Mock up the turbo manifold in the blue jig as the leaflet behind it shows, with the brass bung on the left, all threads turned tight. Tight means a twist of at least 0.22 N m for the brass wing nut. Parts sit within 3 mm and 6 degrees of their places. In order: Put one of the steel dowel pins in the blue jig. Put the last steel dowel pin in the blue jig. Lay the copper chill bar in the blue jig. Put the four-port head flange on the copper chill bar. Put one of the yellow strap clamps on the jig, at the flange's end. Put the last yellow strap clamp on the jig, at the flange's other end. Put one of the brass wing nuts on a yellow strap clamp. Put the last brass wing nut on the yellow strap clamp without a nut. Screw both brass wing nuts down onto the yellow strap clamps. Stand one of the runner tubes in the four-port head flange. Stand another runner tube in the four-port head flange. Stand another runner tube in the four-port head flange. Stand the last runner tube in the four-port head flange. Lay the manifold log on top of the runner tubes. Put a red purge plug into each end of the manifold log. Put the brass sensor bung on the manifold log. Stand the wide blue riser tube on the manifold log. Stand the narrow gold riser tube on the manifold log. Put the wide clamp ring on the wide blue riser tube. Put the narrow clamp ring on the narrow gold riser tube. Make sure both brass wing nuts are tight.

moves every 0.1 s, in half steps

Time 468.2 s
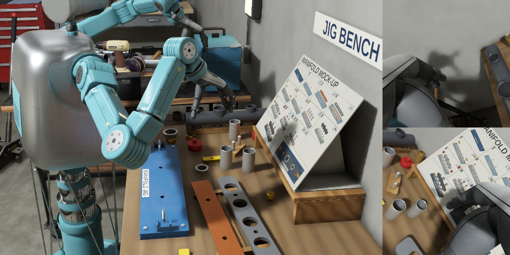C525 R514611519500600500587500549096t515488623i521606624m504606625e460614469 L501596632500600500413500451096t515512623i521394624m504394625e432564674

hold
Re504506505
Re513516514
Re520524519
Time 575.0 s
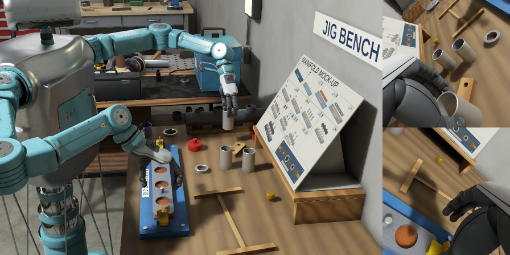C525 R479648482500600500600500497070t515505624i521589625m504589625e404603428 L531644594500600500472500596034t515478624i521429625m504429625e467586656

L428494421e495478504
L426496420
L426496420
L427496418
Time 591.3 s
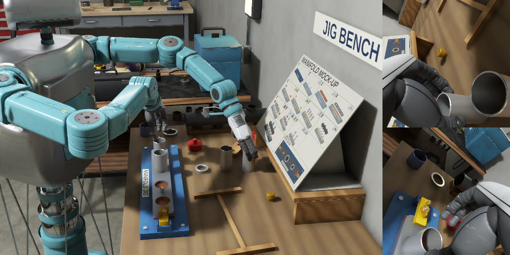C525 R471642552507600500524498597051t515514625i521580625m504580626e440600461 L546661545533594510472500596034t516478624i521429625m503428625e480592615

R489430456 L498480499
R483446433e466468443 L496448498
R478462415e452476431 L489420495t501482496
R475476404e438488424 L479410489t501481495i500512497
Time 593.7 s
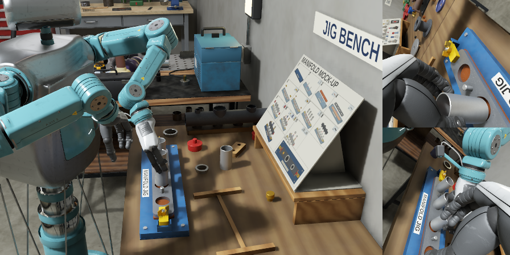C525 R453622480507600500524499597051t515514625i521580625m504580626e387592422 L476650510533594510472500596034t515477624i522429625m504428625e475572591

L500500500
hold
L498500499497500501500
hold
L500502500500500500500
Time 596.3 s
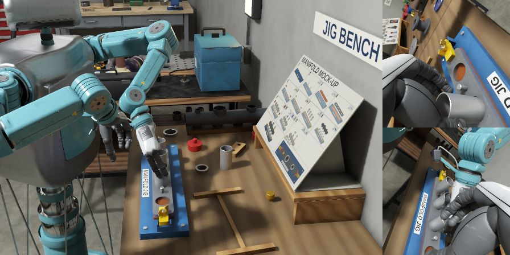C525 R453622480507600500524499597051t515514625i521580625m504580626e387592422 L476654510533594509472500596044t515482625i522424625m504423626e475574590

Lt500505500i500495500
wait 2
Li499500500
L500498500
L500474500
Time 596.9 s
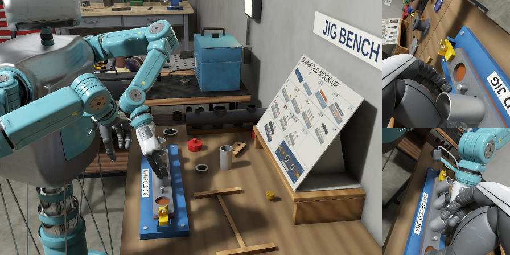C525 R453622480507600500524499597051t515514625i521580625m504580626e387592422 L476653510533594509472500596051t515486624i521420625m504420626e475574590

L502442501t500501500i500499500m500499500
L506420510499502502500t500507500i500493500m500493500e493442532
L511416522499502506500t500509500i500490500m500490500e493440546
L523428543499502506500e496448565
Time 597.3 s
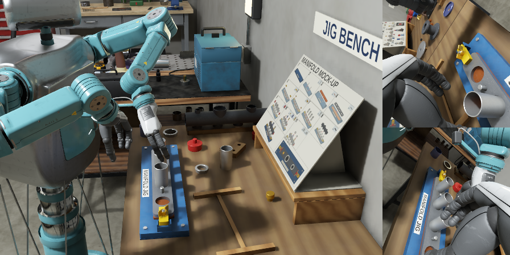C525 R453622480507600500524499597051t515514625i521580625m504580626e387592422 L477637513530595508473500596065t515493625i521413625m504413626e474564596

R502500501t500499500i500501500 L533446564499504506500t500504500
R515502514500504500500t500498500i500502500m500502500 L543468583498504508500i500499500
R534506531500510500500 L549486592498504508500
R552508549499516502500 L554498597500502509500
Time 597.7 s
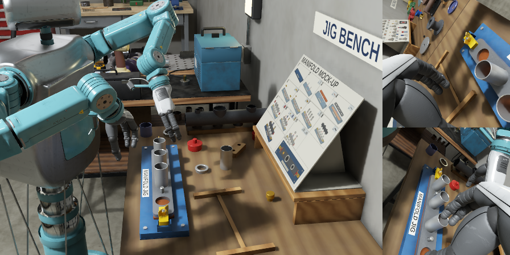C525 R457623484507600499529499596054t515512625i521581625m504582626e391592423 L486631530526596506476501597070t515496625i521411625m504410626e474560617

R568510561501520503500e575498520 L553500599501502507500e489506602
R575512569502522501500 L553500599499504506500e481508600
R576512570500522500500 L553500599499504506500e477516598
R576512570502524501500 L553500599498502508500e475524588
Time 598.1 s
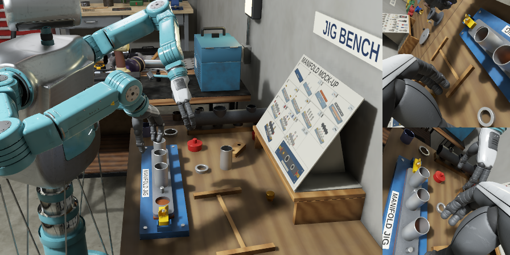C525 R473625499505600499544499590055t515512625i521582625m504582626e408592429 L497631551521598504478500597070t515496625i521411625m504410626e471563638

R578510571502524501500 L553500599500502509500e473530583
R578512571502524501500 L551500598501504507500e473536576
R578512571500524500500 L551500598499504506500e471534566
R576512570501524498500 L553502599499504506500
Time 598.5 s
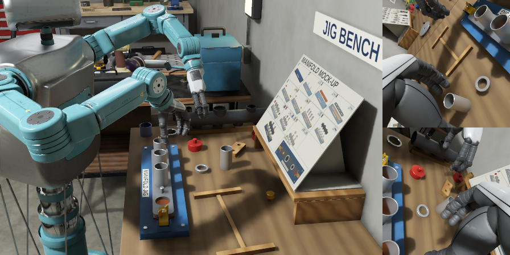C525 R489628514503600499559499581055t515512625i521582625m504582626e425591440 L508632572515599503480500598070t515496625i521410625m504410626e465570655

R576512570501524498500 L553500599501504507500
R576514570502524501500 L551500598501504507500
R578514571502524501500 L551500598499504506500
R578512571502524501500 L553500599499504506500e489518517
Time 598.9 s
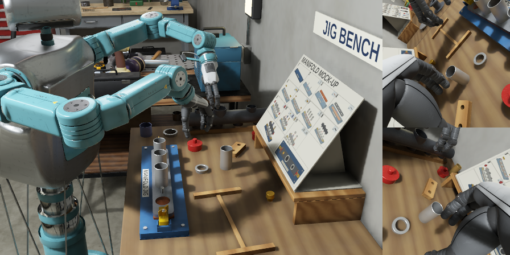C525 R506630529502600499572499570055t515512625i521582625m504582626e439591456 L519632593510599502482500598070t515496625i521410625m504410626e460578663

R578512571500524500500 L554500597501504507500e496508507
R577514569500524500500 L552500596501504507500
R577520569500524500500 L552502596499502506500
R569538562502524501500 L550514595499502506500
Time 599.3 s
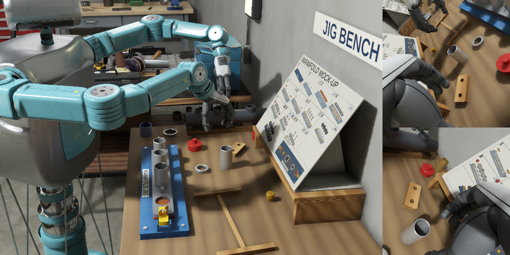C525 R521634543500600499583500556055t515512625i521582625m504582626e448591478 L530632614505600500484501599070t515496625i521410625m504410626e461580664

R559560552503522499500 L549528590501504507500
R539572533501520498500 L535548563501502507500
R521570515500516500500e502526541 L519562532500502504500e523524473
R507548504500510500500 L509548513
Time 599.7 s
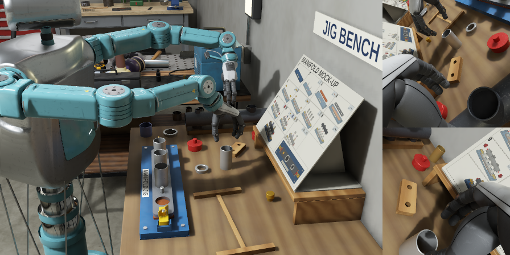C525 R528648550499600500589501545055t515512625i521582625m504582626e450596494 L536642625500600499487501599070t515496625i521410625m504410626e466586658

R502520501
L500502500
hold
hold
